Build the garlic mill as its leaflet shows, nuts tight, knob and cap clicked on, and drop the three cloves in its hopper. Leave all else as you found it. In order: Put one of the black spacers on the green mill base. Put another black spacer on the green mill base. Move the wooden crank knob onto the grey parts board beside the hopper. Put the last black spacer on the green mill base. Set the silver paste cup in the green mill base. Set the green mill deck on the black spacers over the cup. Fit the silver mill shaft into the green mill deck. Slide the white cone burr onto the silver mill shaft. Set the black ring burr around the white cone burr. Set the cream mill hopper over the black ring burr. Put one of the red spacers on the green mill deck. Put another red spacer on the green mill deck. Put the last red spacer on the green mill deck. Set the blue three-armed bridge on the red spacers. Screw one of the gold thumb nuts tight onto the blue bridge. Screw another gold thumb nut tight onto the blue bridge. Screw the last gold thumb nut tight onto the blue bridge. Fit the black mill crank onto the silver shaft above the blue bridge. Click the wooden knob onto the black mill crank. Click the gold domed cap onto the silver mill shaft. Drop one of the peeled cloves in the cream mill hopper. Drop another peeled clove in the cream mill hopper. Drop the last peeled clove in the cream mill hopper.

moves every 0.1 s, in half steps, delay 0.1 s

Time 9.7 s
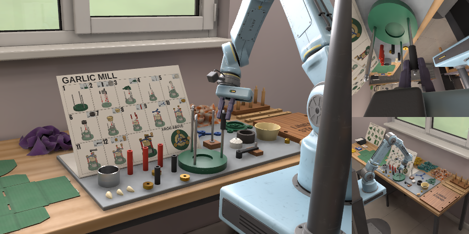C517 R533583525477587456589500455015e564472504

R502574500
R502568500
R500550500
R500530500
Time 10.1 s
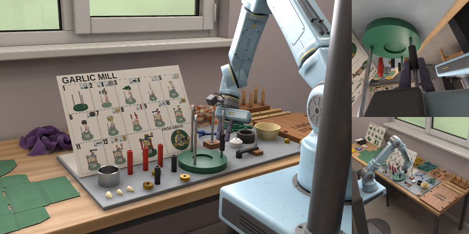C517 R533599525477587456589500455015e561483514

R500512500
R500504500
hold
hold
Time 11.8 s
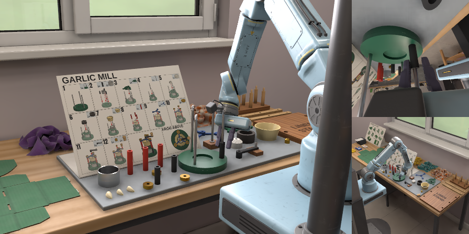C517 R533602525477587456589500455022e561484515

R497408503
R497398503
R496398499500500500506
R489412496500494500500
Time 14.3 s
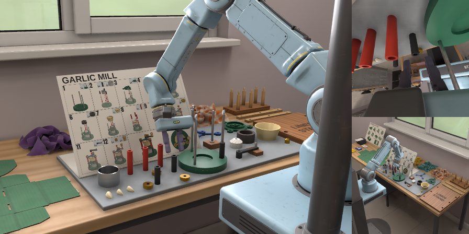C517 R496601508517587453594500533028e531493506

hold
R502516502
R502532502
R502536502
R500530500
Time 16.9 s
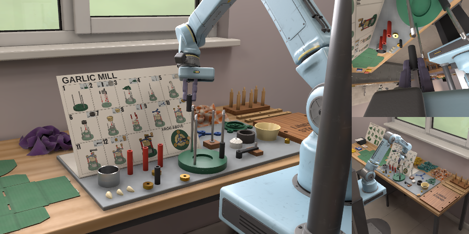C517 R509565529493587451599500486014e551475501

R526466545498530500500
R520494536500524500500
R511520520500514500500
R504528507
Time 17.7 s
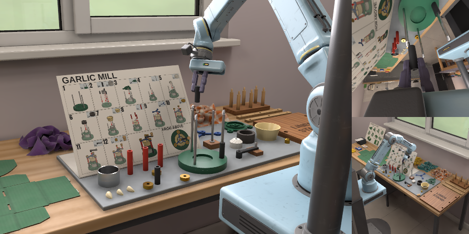C517 R514563538482587453593500464014e557474503

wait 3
R498500498
R493502497
R491502496
R491502496
R491502496
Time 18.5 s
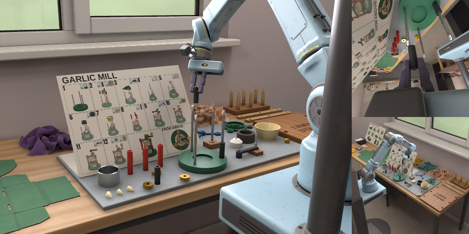C517 R513564537482587453593500464014e556474503

R491504496
R493506495
R495510497
R498512498
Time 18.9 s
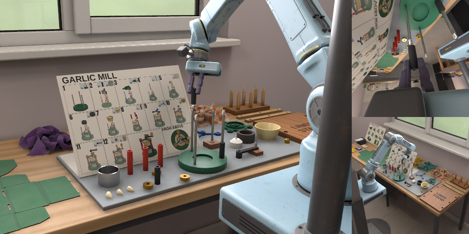C517 R511564536482587453593500464014e555474503

R498512500
R500510500
R500510500
R500512500
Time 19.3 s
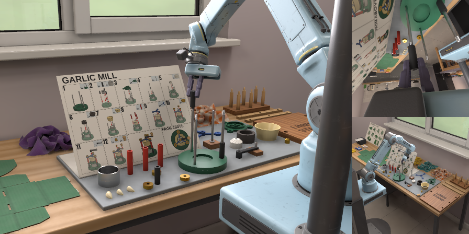C517 R511567536482587453593500464014e554475504

R500512500
R500512500
R500510500
R500506500
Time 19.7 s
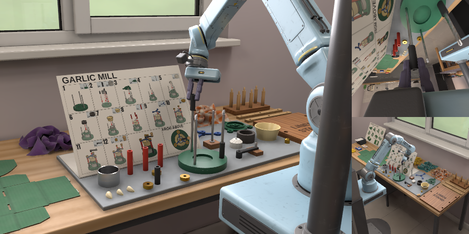C517 R511569536482587453593500464014e554476505

R500502500502502500500
hold
R500500500500500500500
hold
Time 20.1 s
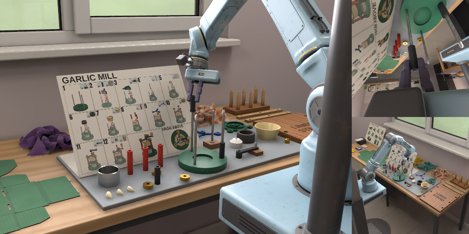C517 R511570536482587454593500463014e554476505

R500514500
R500536500
R500558500
R500572500
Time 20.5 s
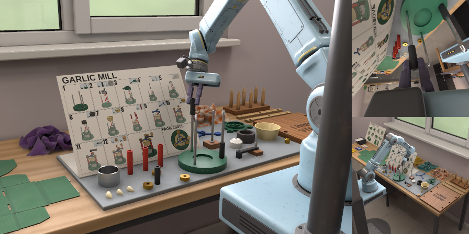C517 R511574536482587454593500464014e553478506

R500580500
R500582500
R500576500
R500570500
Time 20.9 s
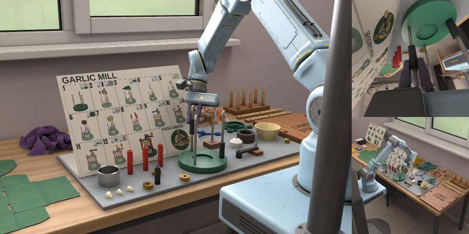C517 R511590536482587454593500464014e550487513

R500554500
R500536500
R500518500
R500506500
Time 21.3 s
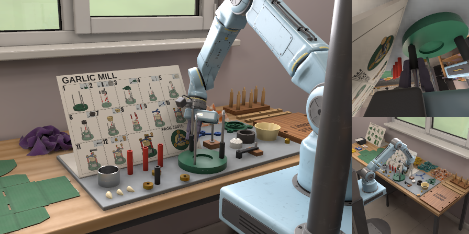C517 R511603536482587454593500464014e548495518

hold
hold
R500500500500500500510
R500500500500500500507
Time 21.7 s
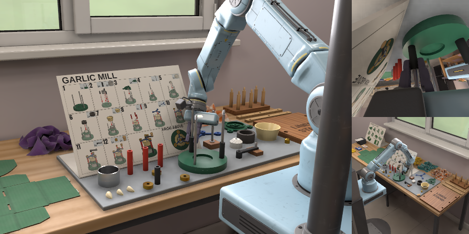C517 R511603536482587454593500464014e547495518

hold
hold
hold
hold
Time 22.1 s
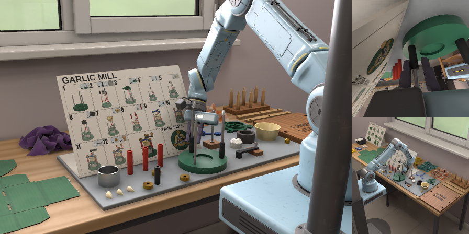C517 R511603536482587454593500464021e547495518

hold
hold
hold
hold
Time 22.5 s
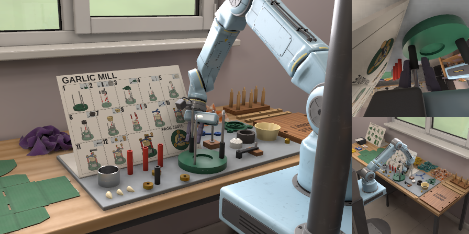C517 R511603536482587454593500464021e547495518

hold
hold
hold
R504482509
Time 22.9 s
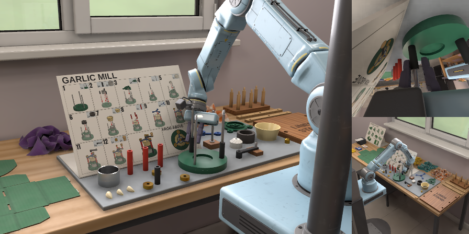C517 R511603536482587454593500464021e547495518

R511462522500500500525
R530448532502504500500
R551448538505508497500
R577468534507512496500
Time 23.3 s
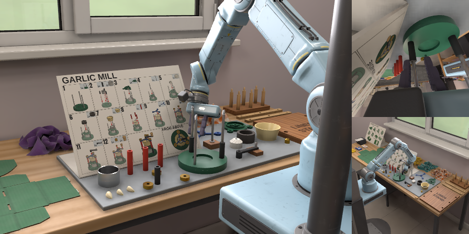C517 R514597540482587455593500463032e550491517

R592494525509514496500
R602512518511518494500e553478500
R603520512511518494500
R603522512511518494500
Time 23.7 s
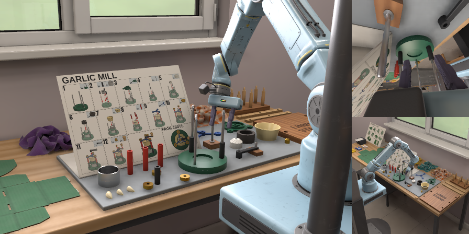C517 R533593546480591463588500453046e561485516

R601522512513518493500
R601522512512518491500
R605522512510520492500
R603522512510520492500
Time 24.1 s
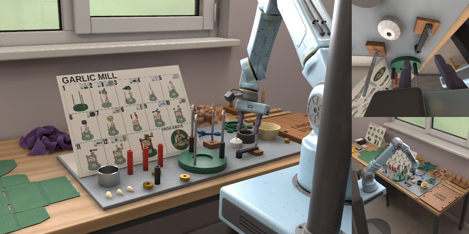C517 R555598549481595474581500441046e571483516

R605522512510518492500
R605522514508518490500
R605522512508518490500
R605522512510518490500
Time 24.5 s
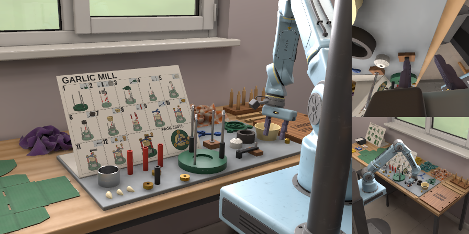C517 R578603552484597483572500430046e581484518

R605522512510518490500
R603522512508520490500
R603520512508520490500
R586522510506516490500
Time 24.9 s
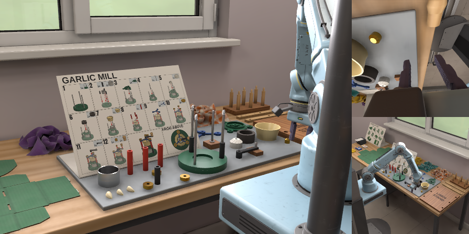C517 R601608554489599492561500421046e591487520

R563524507505510493500
R534528505503506495500
R512530499
R500520500
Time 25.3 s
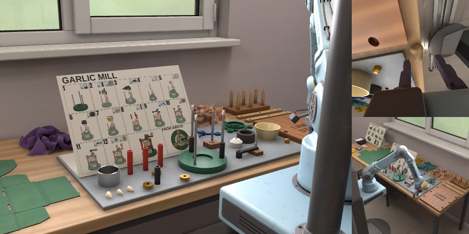C517 R615613556494600496554500416046e599492523

hold
R500500500
R498500500500500500489
hold
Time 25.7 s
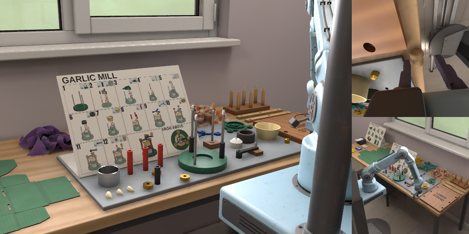C517 R615616556494600496554500416046e599493524

hold
hold
hold
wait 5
R499508496500498500500
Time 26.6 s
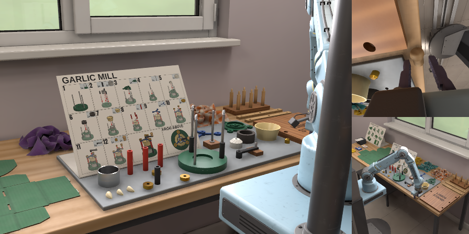C517 R615616556494600496554500416035e599493524

R501516494500496500500
R503514493500496500500
hold
R500500498
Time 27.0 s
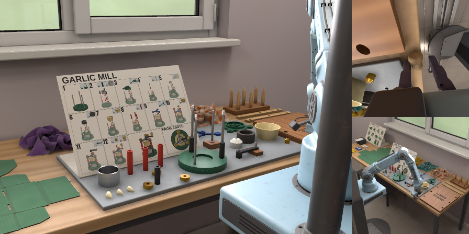C517 R615618555494600496556500417035e600495524

R500500500500500500478
R500500500
hold
hold
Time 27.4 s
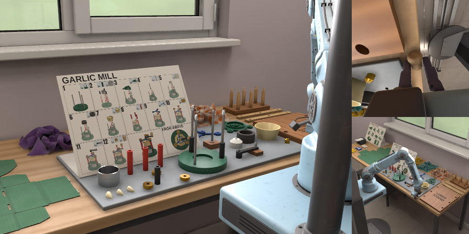C517 R615618554494600496556500417020e600495524

hold
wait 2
R500500500500500500490
hold
hold
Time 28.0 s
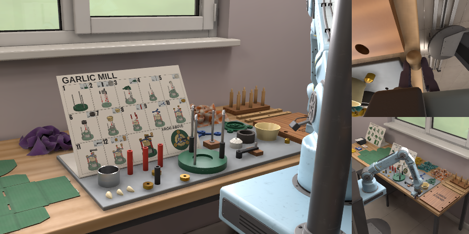C517 R615618554494600496556500417020e600495524

hold
hold
R500482500
R498466500
R486464501
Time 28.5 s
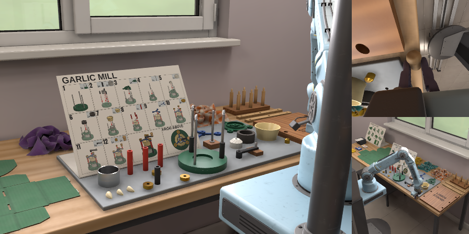C517 R615617554494600496556500417019e600494524

R472474502
R446486506
R424498509
R408502510
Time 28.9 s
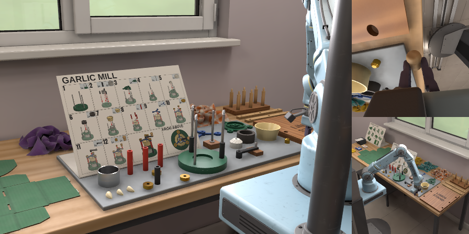C517 R609611555494600496556500417019e594489522

R408504508
R408504508
R410504510
R430504507
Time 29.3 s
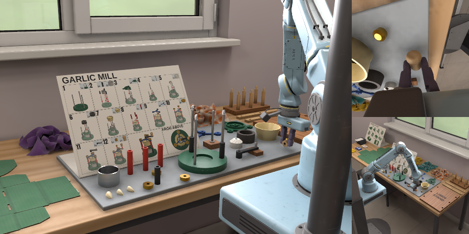C517 R589612557494600496556500417019e580489522

R450508505
R474514504
R490518502
R498512500
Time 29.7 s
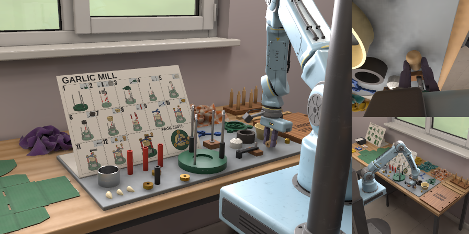C517 R577614558494600496556500417019e572491523

hold
hold
R500500500500500500510
R500500500500500500509
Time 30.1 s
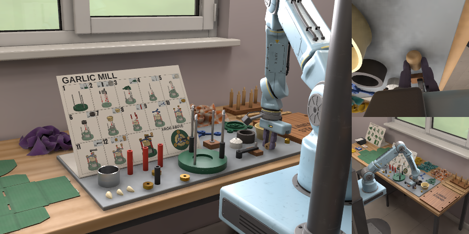C517 R577615558494600496556500417019e572492523

hold
hold
hold
hold
hold
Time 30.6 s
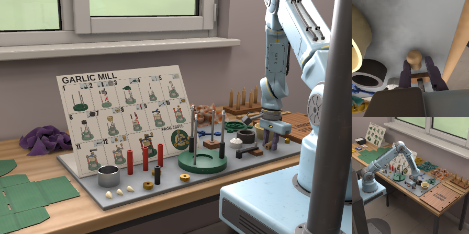C517 R577615558494600496556500417029e572492523

hold
R498480500
R498454502
R497426507
R496408509
